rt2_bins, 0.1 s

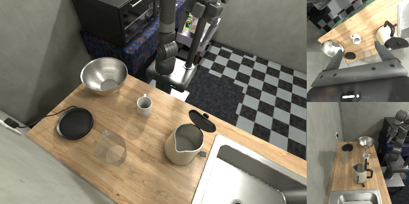R 337 203 427, 19 -9 -98, 24 97 -5, 98. Camera 874 326 772, -48 -24 -84, -50 86 5

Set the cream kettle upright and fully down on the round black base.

0 133 136 121 134 122 101 37
